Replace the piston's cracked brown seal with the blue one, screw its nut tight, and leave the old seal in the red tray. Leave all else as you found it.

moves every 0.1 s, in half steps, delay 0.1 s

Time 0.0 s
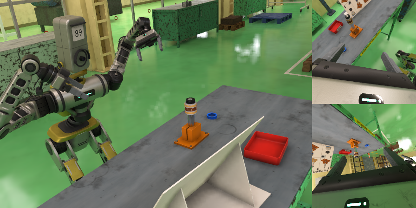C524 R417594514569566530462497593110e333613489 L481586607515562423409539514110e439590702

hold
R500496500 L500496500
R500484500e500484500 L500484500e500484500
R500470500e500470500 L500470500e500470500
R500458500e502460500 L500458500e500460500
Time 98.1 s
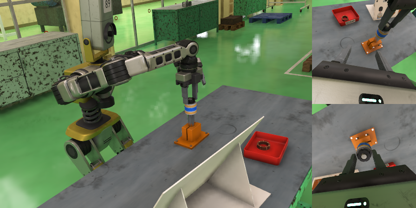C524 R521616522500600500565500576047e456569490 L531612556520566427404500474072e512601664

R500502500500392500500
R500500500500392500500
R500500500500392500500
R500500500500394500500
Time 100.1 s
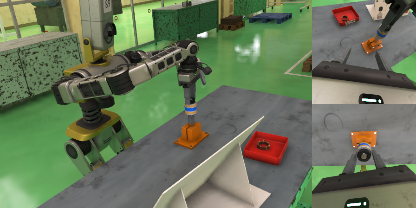C524 R521616522500600500453500412044e458577489 L531612557520566427404500474072e512601664

R500500500500500500463
hold
R500500500500524500500
R500500500500566500500
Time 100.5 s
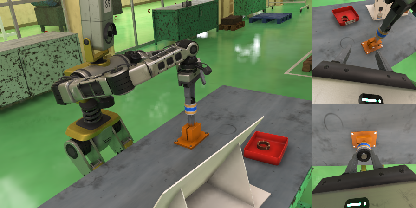C524 R521616522500600500447500415037e458577489 L531612556520566427404500474072e512601664

R500500500498594500500
R500500500498602500500
R500500500500602500500e498486502
R500500500500602500500
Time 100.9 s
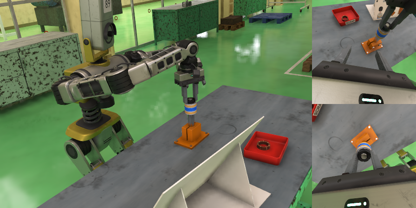C524 R521616522500600500404500474037e458575489 L531612557520566427404500474072e512601664

R500500500500604500500
R500500500500604500500
R500500500500604502500
R500500500500602502500
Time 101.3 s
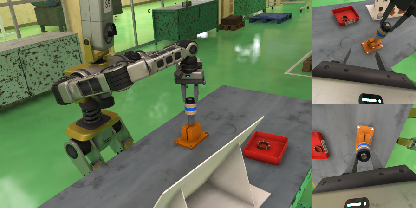C524 R521616522500600500409500541037e457574489 L531612557520566427404500474072e512601664

R500500500500602500500
R500500500500604500500
R500500500500604500500
R500500500500604500500
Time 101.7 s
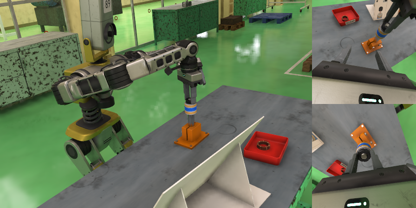C524 R521616522500600500474500596037e457572489 L531612557520566427404500474072e512601664

R500500500500604500500
R500500500500602500500
R500500500500602500500
R500500500500604500500
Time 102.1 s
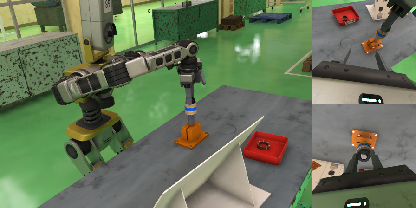C524 R521616522500600500540500591037e457570490 L531612557520566427404500474072e512601664

R500500500500604500500
R500500500500602500500
R500500500500602500500
R500500500500604500500e494482506
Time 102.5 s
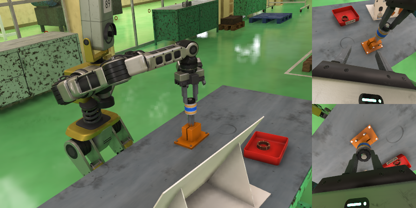C524 R521616522500600500593500536037e456568490 L531612557520566427404500474072e512601664

R500500500500598500500
R500500500500588500500
R500500500500582500500
R500500500500580500500
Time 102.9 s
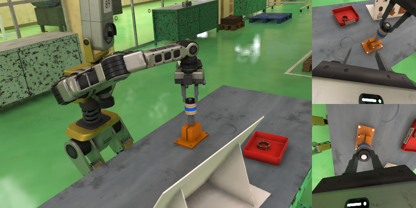C524 R521616522500600500595500468037e455565492 L531612557520566427404500474072e512601664

R500500500500564500500
R500500500500534500500
hold
hold
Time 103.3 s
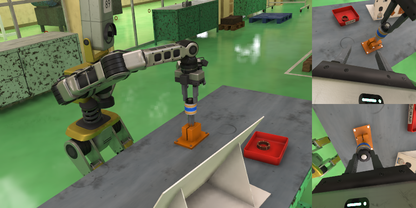C524 R521616522500600500577500437037e455564492 L531612557520566427404500474072e512601664

R500500500500502500523
hold
hold
hold
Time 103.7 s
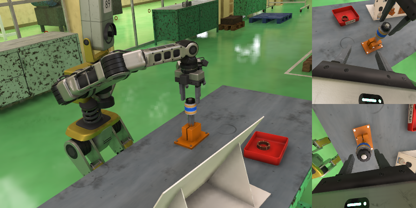C524 R521616522500600500577500436060e455564492 L531612556520566427404500474072e512601664

R500496500
R500478500
R498460500500498498500
R492454500496492492500
R486456498492484484500
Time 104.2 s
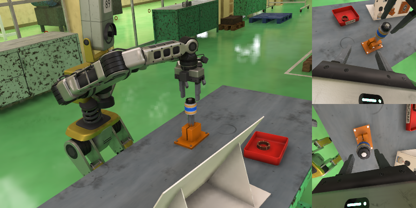C524 R520611522501600500577500437060e454562493 L531612557520566427404500474072e512601664

R478466496486472476500
R472476496484466470500
R470482498484464468500
R470482498484464468500
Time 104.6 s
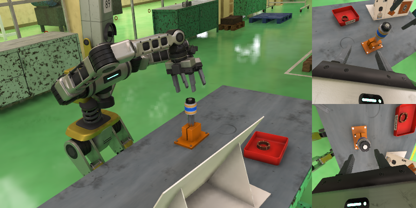C524 R515603521522597491587477456060e442553484 L531612557520566427404500474072e512601664

R470482500482462468500
R468484500482462468500
R468484500484464468500
R468482502484464468500
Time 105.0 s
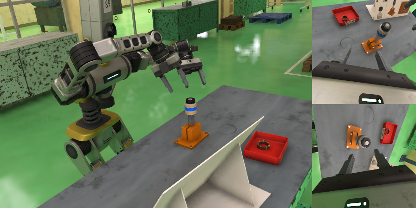C524 R509600521545589489587454483060e432550477 L531612557520566427404500474072e512601664

R468482502482464468500
R470482502482464468500
R472482504484466472500
R474486504488472476500
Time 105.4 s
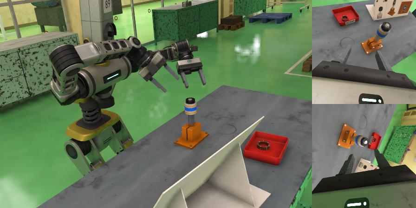C524 R502596521568573494573433513060e420550469 L531612557520566427404500474072e512601664

R486492502494484486500
R496498500
hold
hold
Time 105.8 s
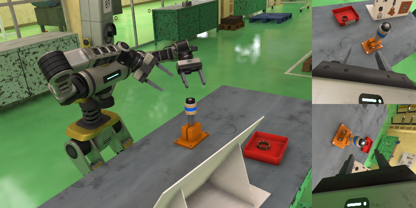C524 R499594522577564500562426526060e414553464 L530612556520566427404500474072e512601664

hold
hold
hold
hold
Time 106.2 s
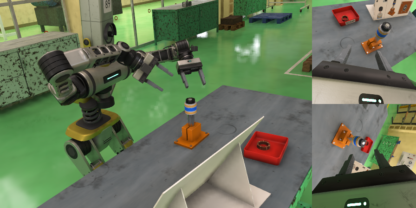C524 R499594522576564500562426526060e414553464 L531612557520566427404500474072e512601664

hold
hold
hold
hold
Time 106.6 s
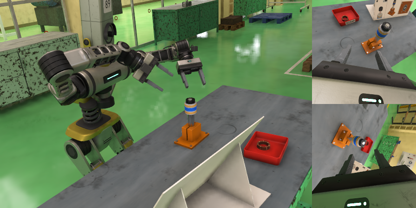C524 R499594522576564500562426526060e414553464 L531612557520566427404500474072e512601664

done
